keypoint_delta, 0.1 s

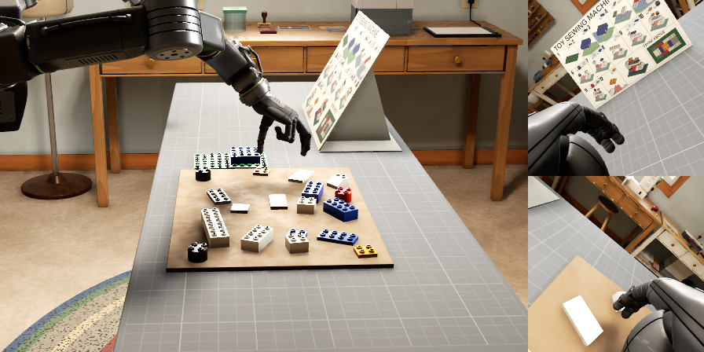R 37 489 1598, 0 100 0, 100 0 -9, 75, tips 12 -4 104, 20 83 105, 5 83 105, -8 34 54, -18 33 49. L -232 363 2011, 0 100 -1, -95 0 -31, 44, tips 13 -11 104, 20 -67 105, 5 -67 105, -9 -34 55, -18 -32 50. Base. Camera 565, 0 32 95, 100 0 0

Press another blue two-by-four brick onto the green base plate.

R535501443501500506499500491t500500500i500501500m500501500r500500501l500500500 L500500500496500499504500502t500500500i500500500m500500500r500500500l500500499 B500500500
